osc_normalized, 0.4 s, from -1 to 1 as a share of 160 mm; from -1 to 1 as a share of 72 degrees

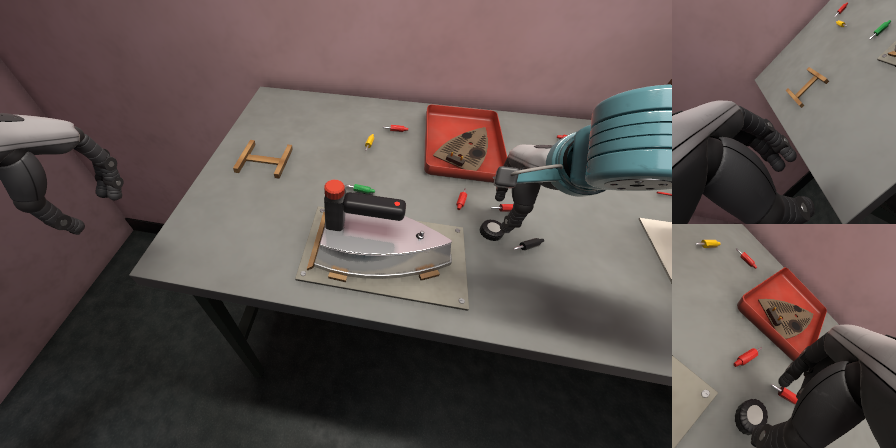R 500 -289 857, 0 -1 -100, 96 -29 0, 30, tips 15 16 125, 15 78 126, 6 43 74. L 485 245 940, 1 0 -100, -94 33 -1, 38, tips 15 -20 124, 23 -73 125, 6 -73 126. Base. Camera 211 -7 1206, 63 -7 -77, -10 -99 0

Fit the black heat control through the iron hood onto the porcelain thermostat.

[0.000, 0.000, -0.031, 0.000, 0.000, 0.000, 0.38, 0.000, 0.000, 0.000, 0.000, 0.000, 0.000, 0.000, 0.000, 0.000, -0.005, 0.005, 0.002, 0.000, 0.000, 0.000, 0.21, 0.000, 0.000, 0.000, 0.000, 0.000, 0.000, 0.000, 0.000, 0.000, 0.000, 0.000, 0.000]
